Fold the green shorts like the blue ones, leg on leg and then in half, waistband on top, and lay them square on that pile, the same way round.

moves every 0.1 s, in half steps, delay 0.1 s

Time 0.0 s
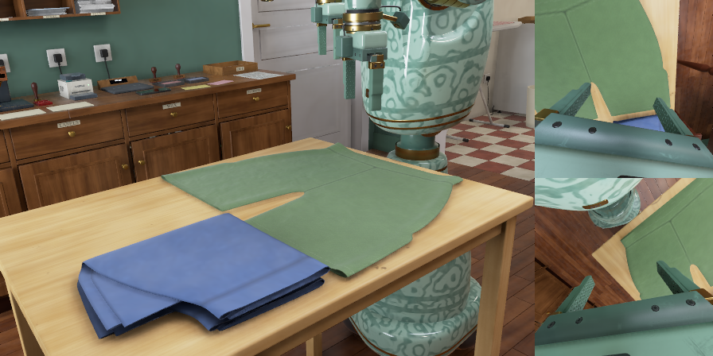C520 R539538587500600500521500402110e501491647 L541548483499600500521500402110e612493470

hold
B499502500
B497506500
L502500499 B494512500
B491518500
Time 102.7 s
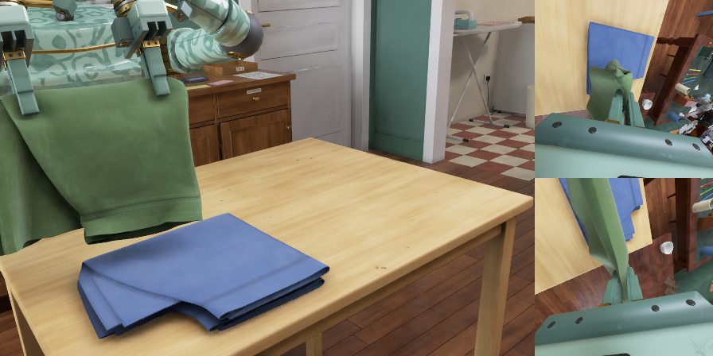C520 R417534419523591466550459424011e333493443 L457533445522591464550458424007e485517515

hold
hold
hold
hold
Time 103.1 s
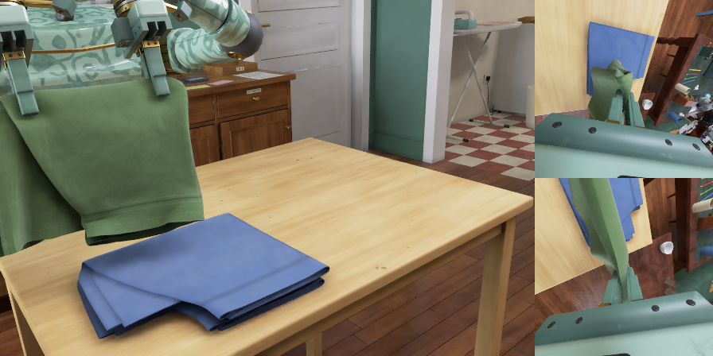C520 R417534419523591466550459424011e333493443 L457533445522591464550458424007e485517515

hold
hold
hold
R518496491495498497500 L517498493495498497500
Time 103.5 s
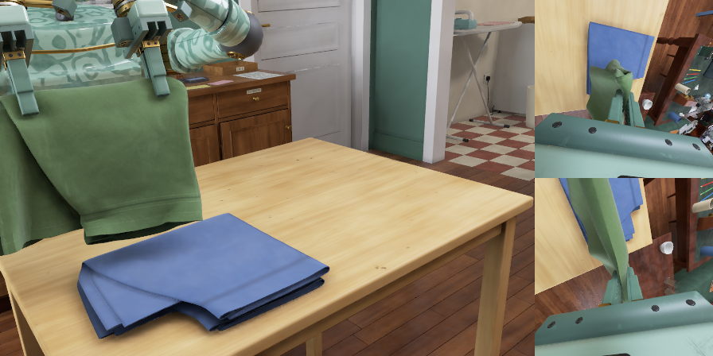C520 R417534419523591466550459424011e333493443 L457533445522591464550458424007e485517515

R538494481490496493500 L535496484490496494500
R547494476487496491500 L545496481490496493500
R547494476487496491500 L544496479489496491500
R545492475487494491500 L542496480487496491500
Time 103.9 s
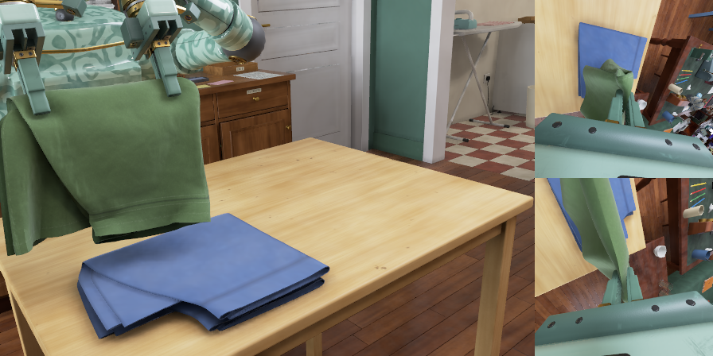C520 R426534414528587460549451428011e339494442 L465533441527587459549451428007e487520515

R547492474487494491500 L542494480488496493500
R547494476487496491500 L545494481488496493500e504528501
R545492477487496491500 L545494481487496491500
R547494474487496489500 L544498477487498491500
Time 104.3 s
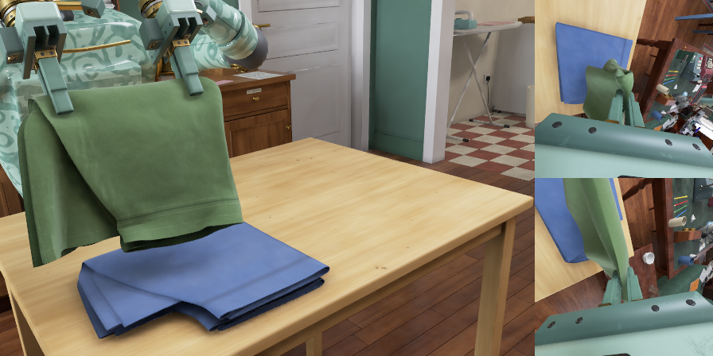C520 R436533408534582454548443433011e345495442 L474532436532582452548442434007e488526515

R546496471487498489500 L544498471489498491500
R545498469487500489500 L545500469489500489500
R545500469487500491500 L545498469487500489500
R545498469487500491500 L544498471485500492500
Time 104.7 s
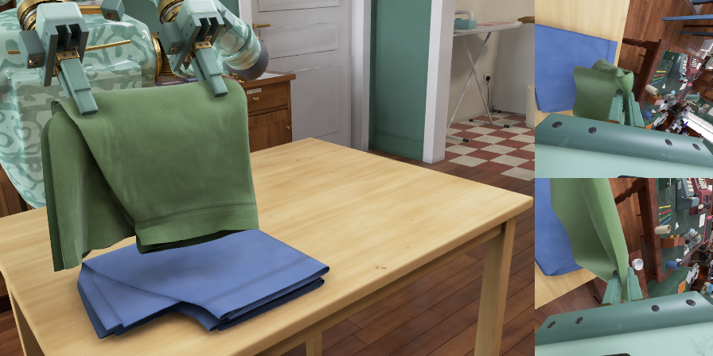C520 R444533402539576449545436438011e353498442 L483533430537576447545436438007e488530515

R545498469485500490500 L546498471487500491500
R543498469487500489500 L545498469487500489500
R543498467487498489500 L543498469487500489500
R538500466487498491500 L539502468487500491500
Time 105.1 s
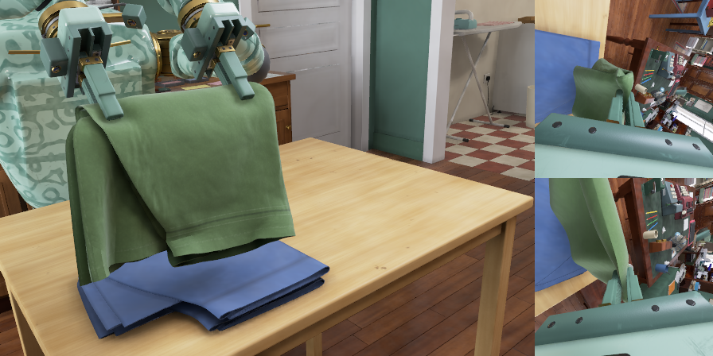C520 R455533395544568442540427445011e360502442 L494533423542568440540427445007e488532516

R535506463487500491500 L536506465487500491500
R533508462487500491500 L533508462487500491500
R533508462487500491500 L531508462487500491500
R531506462487500491500 L531506462487500491500
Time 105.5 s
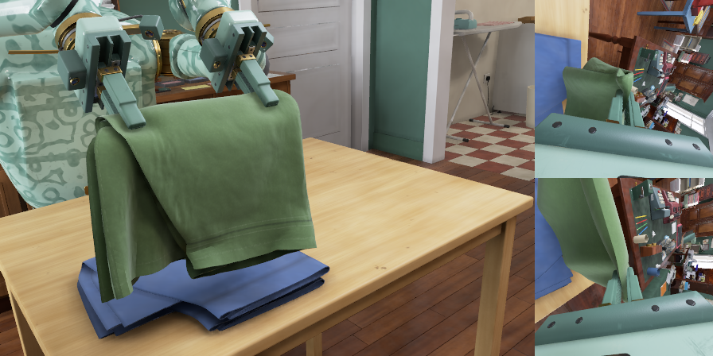C520 R461535387548562438537422450010e368508443 L500535415545562436536421450007e487533515

R530508465487500491500 L528508465490500493500
R519518478 L515520479493500496500
R506532492 L504532493
R498536501 L498538501
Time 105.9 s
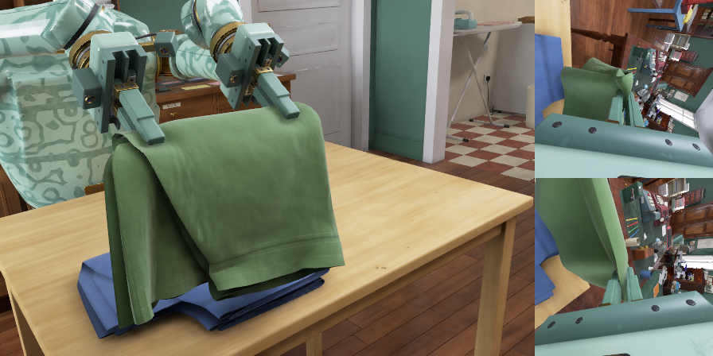C520 R467539381550557434534418455010e372513444 L505539409548557433533418454007e486535514

R496536501 L499534502
R498520501499500498500 L499522502
hold
hold
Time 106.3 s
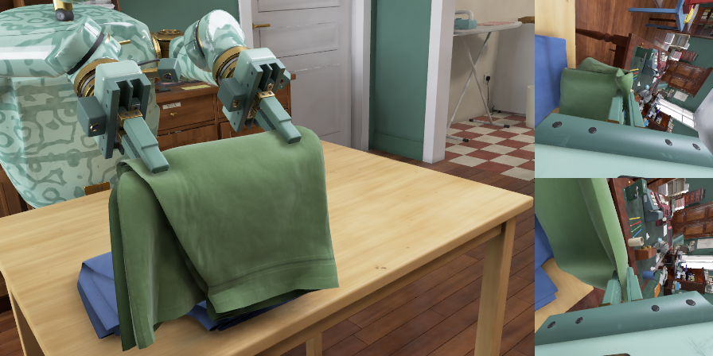C520 R467545381550556434533417455010e371515443 L505545409547556432533417454007e486538515

hold
R498498501
hold
hold
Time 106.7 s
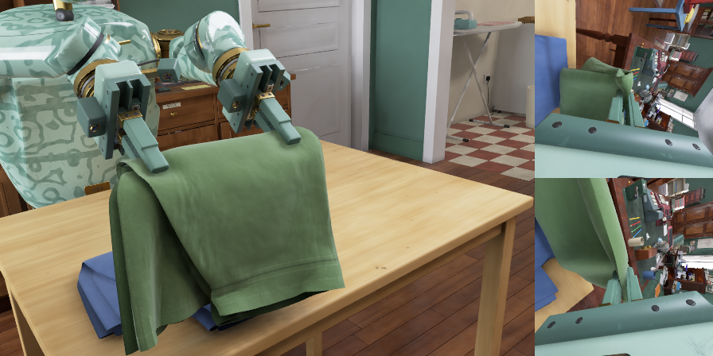C520 R466545381550556434533417454010e371515443 L505545409547556432533417454007e486538515

hold
hold
hold
hold
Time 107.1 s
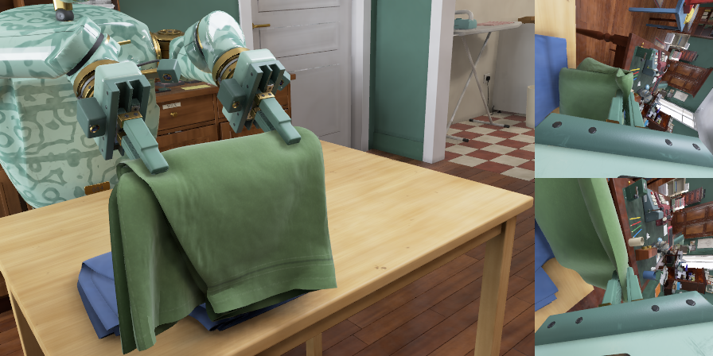C520 R466545381550556434533417454010e371515443 L505545409547556432533417454007e486538515

hold
hold
hold
hold
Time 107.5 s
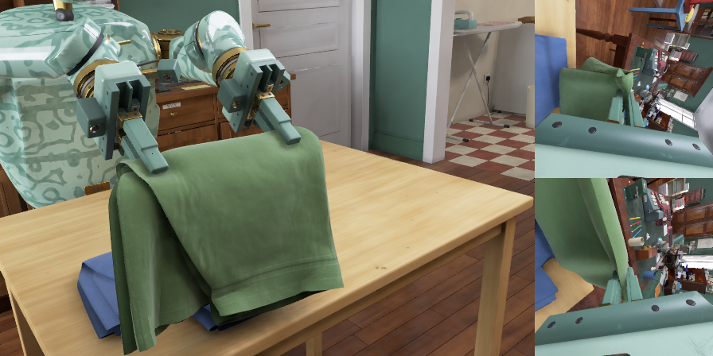C520 R466545381550556434533417454010e371515443 L505545409547556432533417454007e486538515

hold
hold
hold
hold
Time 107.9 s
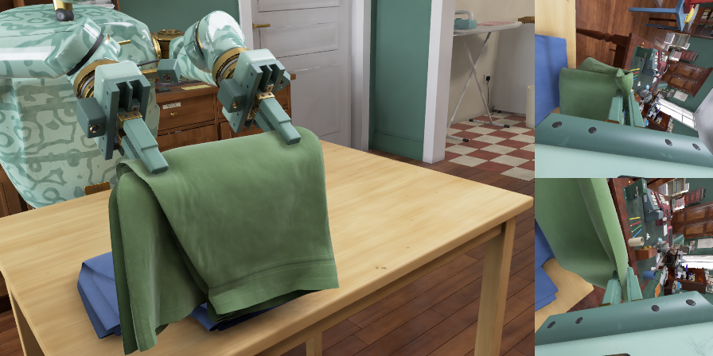C520 R466545381550556434533417454010e371515443 L505545409547556432533417454007e486538515

hold
hold
hold
hold
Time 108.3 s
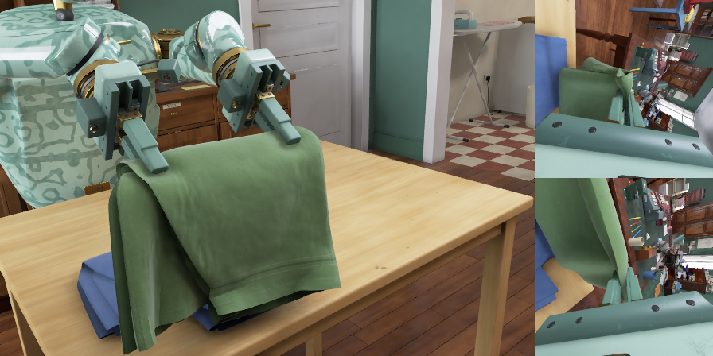C520 R466545381550556434533417454010e371515443 L505545409547556432533417454007e486538515

hold
hold
hold
hold
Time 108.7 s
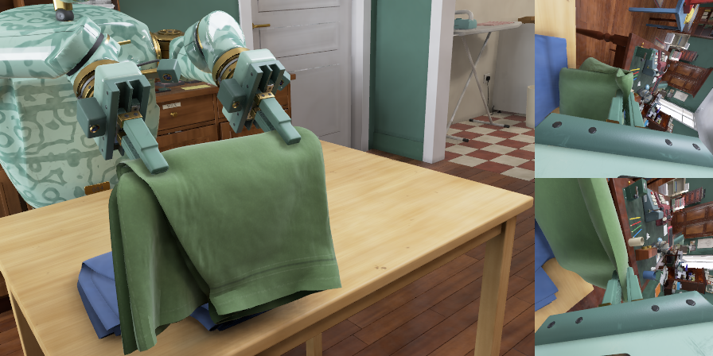C520 R466545381550556434533417454010e371515443 L505545409547556432533417454007e486538515

hold
hold
hold
hold
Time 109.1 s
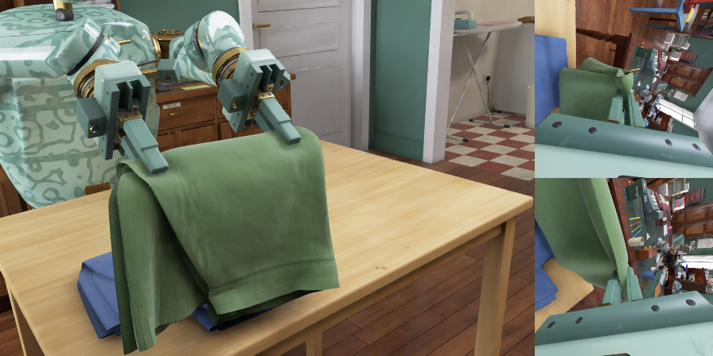C520 R466545381550556434533417454010e371515443 L505545409547556432533417454007e486538515

hold
hold
hold
hold
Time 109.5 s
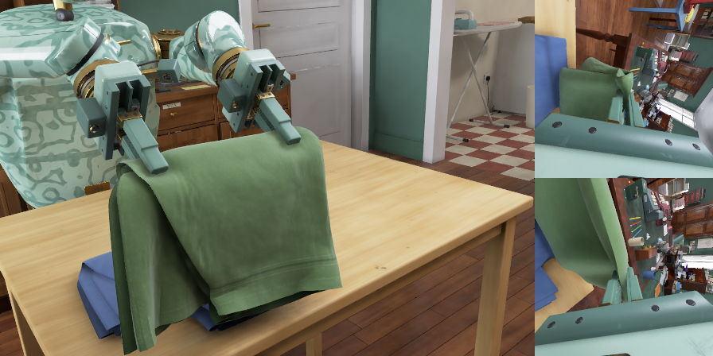C520 R466545381550556434533417454010e371515443 L505545409547556432533417454007e486538515

hold
hold
hold
hold
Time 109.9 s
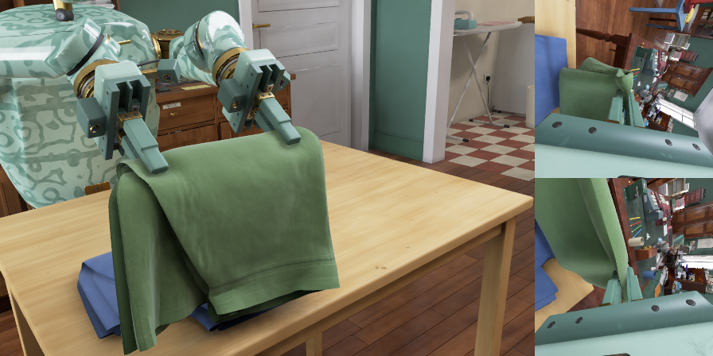C520 R466545381550556434533417454010e371515443 L505545409547556432533417454007e486538515

hold
hold
R500502506498500499500 L500502506
R501510510 L499508511498500499500
R501514512 L500512515
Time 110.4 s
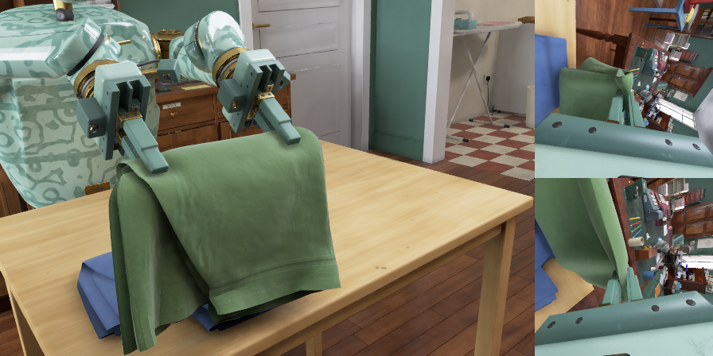C520 R467547382550556434533417455010e371516443 L505546410547556432533417455007e487539516

R499512513498502499500 L500512515
R496510516 L496510516
R491508519 L493508519
R489508520 L491510519
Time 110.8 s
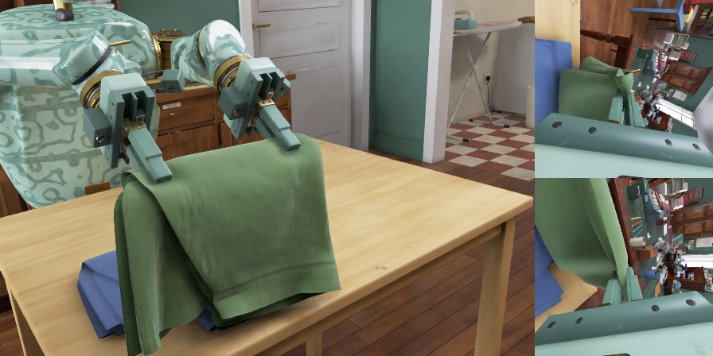C520 R466550385550555433532417455010e369516442 L505549413548556432533417455007e490542518

R489510520 L489510520
R490510517 L489510520
R488510518 L489512520
R485512521 L485512521500502500500
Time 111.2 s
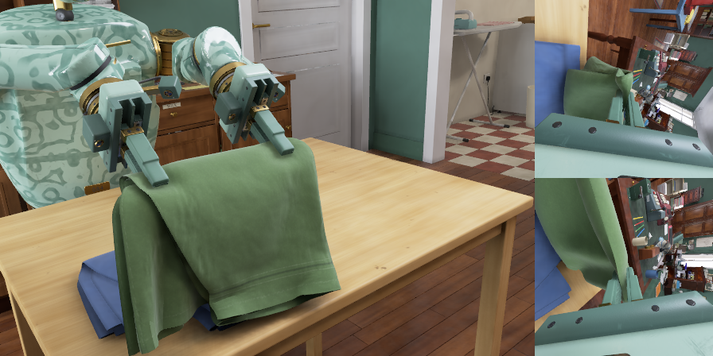C520 R464552389550555433532417455010e366516441 L503551417548556432533417455007e492546521

R484512523500500500500 L482512524
R482514526 L482512526500500500500
R482514524 L484512525
R482514524500500500500 L482514524501500502500
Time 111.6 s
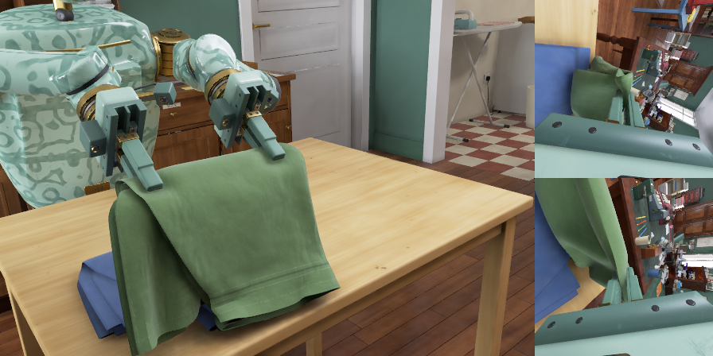C520 R461555393550556434533417455010e362516439 L499554421547556432533417455007e494549524

R484512523502500501500 L484512523
R490506515 L490508515
hold
hold
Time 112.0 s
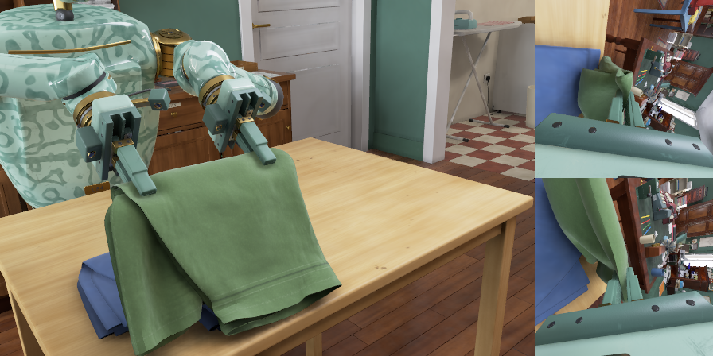C520 R458558397549557434533418453010e360515439 L497557425546557432533418454007e495551526

hold
hold
hold
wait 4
R493506510 L493506510
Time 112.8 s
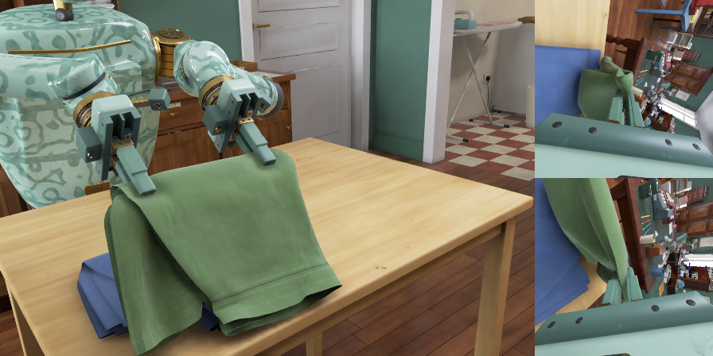C520 R458558397549557434533418453010e360515439 L497557425546557432533418454007e495551526

R488514518 L486514518500500500500
R485518521 L485518521502500499500
R485518521500498500500 L487518520
R485520521 L485518521
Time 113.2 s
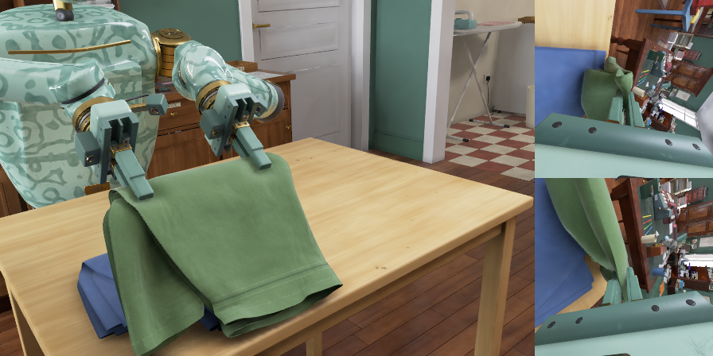C520 R456561401550557435533418454010e358516438 L494561429546558433533418453007e495554528

R484518519501500502500 L485518521501498502500
R485518521 L485518521
R487518520 L486518523
R487520520500500500500 L486520523502500499500e506508513
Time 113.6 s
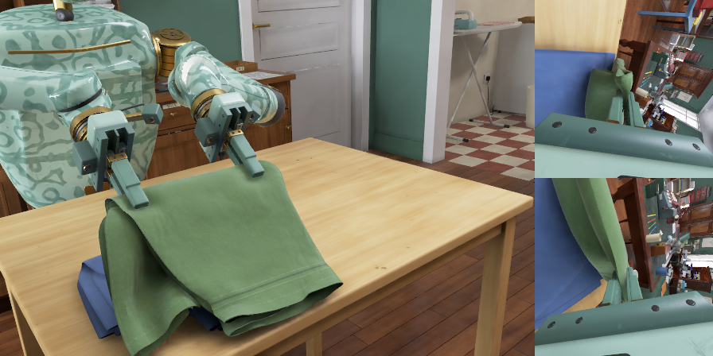C520 R453565404549558435534419453010e356517437 L492564432546558433534419453007e496558531

R484520519 L487520520
R485520521502500501500 L485520521502500501500
R485520521 L485520521
R485520521 L487520520
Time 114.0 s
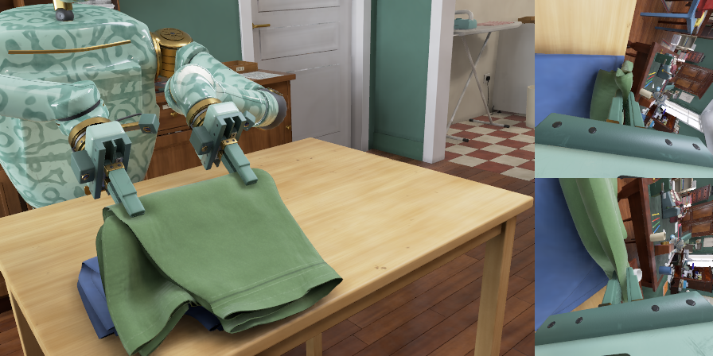C520 R450570409549560436535420452010e354518436 L488570437546560434535420451007e496560533

R485520521500500500500 L485520521
R487520520 L485520521502500501500
R486520518501500502500 L485520521
R484520519 L485520521
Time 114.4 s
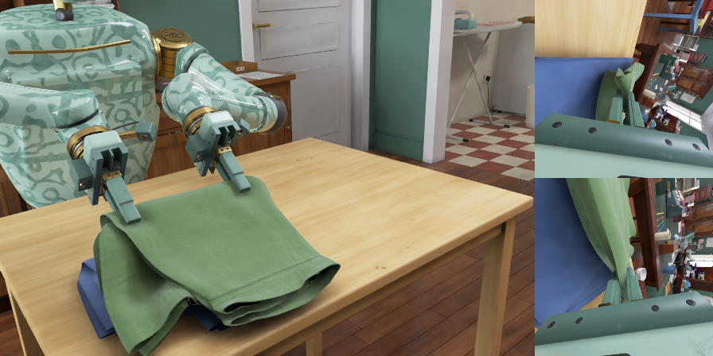C520 R447575413548560436536420451010e353520436 L486574441545561435536421451007e496563536

R486518518502500501500 L487518520
R491512513 L492510515
hold
L501498502501500502500
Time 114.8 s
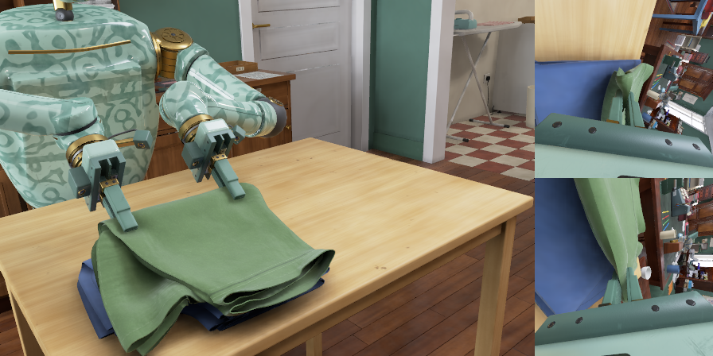C520 R445578415548562437536421450010e352521436 L484577444545561435535421450007e496565538

hold
hold
hold
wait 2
R496504507e502492501 L494504508
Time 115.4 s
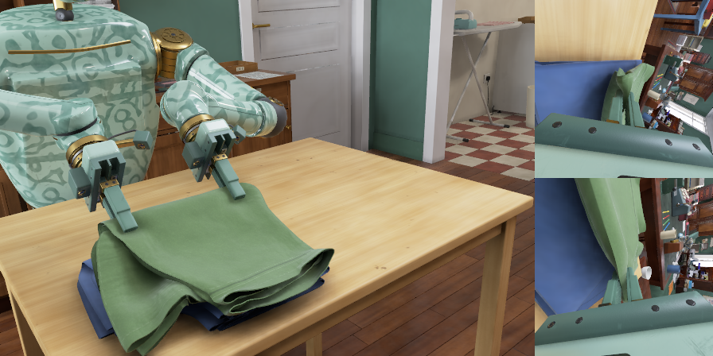C520 R445578415548562437536421450010e352521436 L484577444545562435536421450007e496565538

R491510513e502488501 L489510513
R490512515e501484502 L488512516500498500500
R489512513e503482503 L488512516
R490510515500500500500e508478506 L488512516
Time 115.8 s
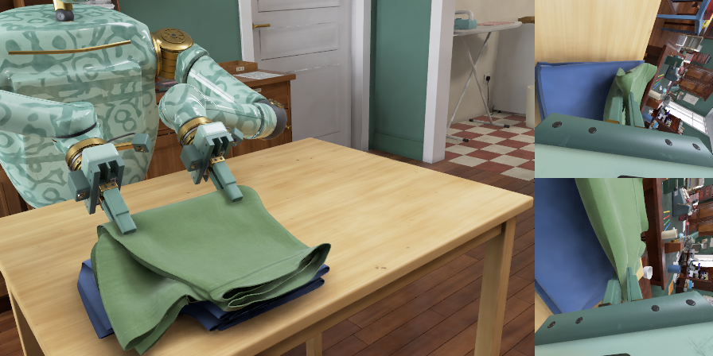C520 R444580418548562437536421450010e353518436 L482579446545562436536421450007e496567539

R490512515e510480506 L488512518502500499500
R490512515e512480507 L488512518
R489514513501500502500e508478506 L488514516
R490510515e513476509 L490512515
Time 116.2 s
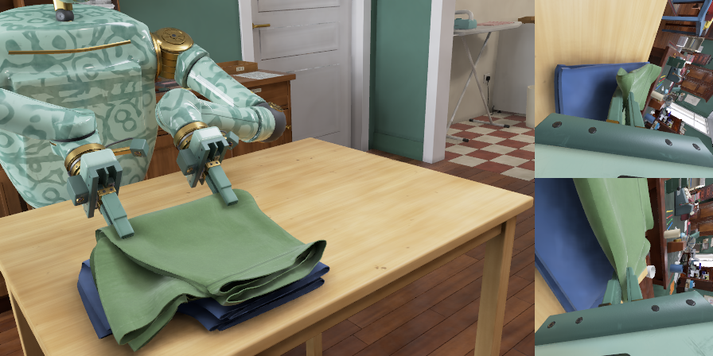C520 R442583421547562438536422450010e355514437 L480583449545562436536422449007e496569541

R490512517e515474510 L488512518
R490512515500500500500e518476512 L488512518501500502500
R489512513e516474512 L488512516
R487512514e518474514 L488512516
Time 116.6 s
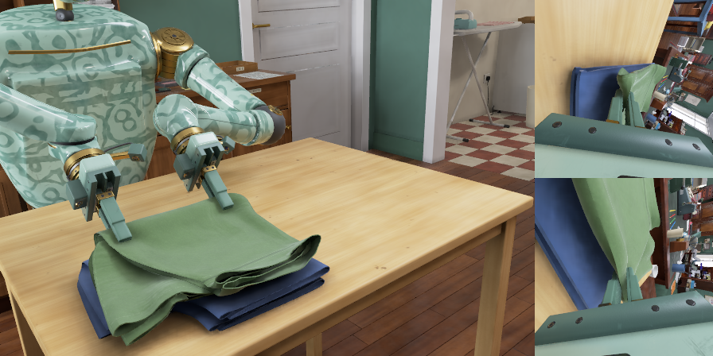C520 R440586423547563438537422449010e359509440 L478585452544563436537422449007e495571543

R488512516501500502500e521476515 L488512518
R490512515e523478516 L488512518
R490510515e526474520 L488510518502498501500
R490512515e529470523 L488512518
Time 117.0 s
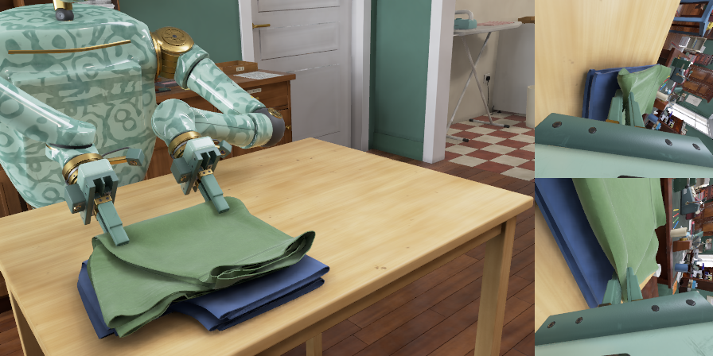C520 R437589427547563438537423449010e363504443 L475589456545563437537423449007e495573545

R489510513e532468526 L488510516
R492506508501500502500e522478521 L493506510
Re508490508
hold
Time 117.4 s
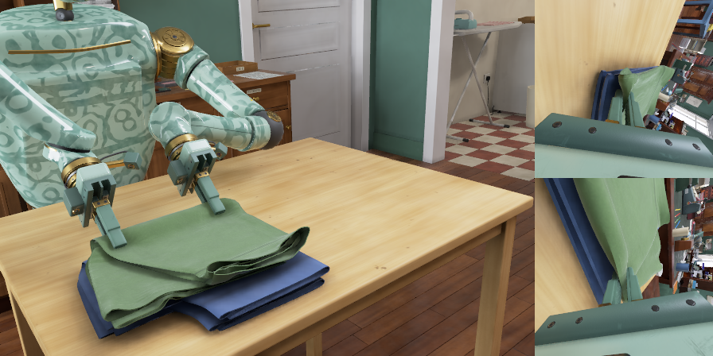C520 R436591428547564439538423449010e368499447 L474590458545563437537423449007e494575545

hold
hold
R498496501 L499500502
R498494501502500499510e490502493 L498498501502502501510
R501490498e485506490 L499494498502502501506
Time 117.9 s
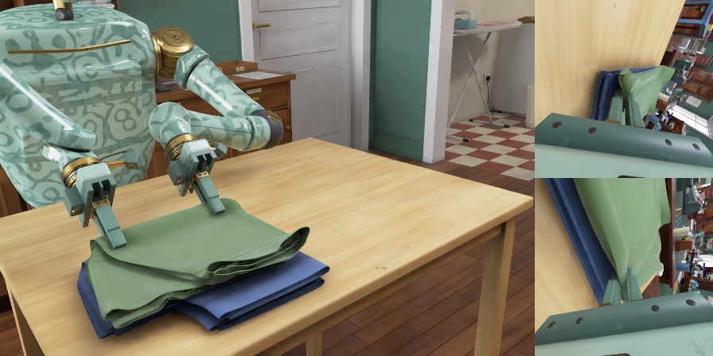C520 R436590428547564439538423448021e367499446 L474589458545563437537423449016e494574545

R503490497500500500504e489504491 L501492498502500501509
R505488495e493502496 L505488495
R505488495500500500513 L507488494500500500520
R505488495 L506488492
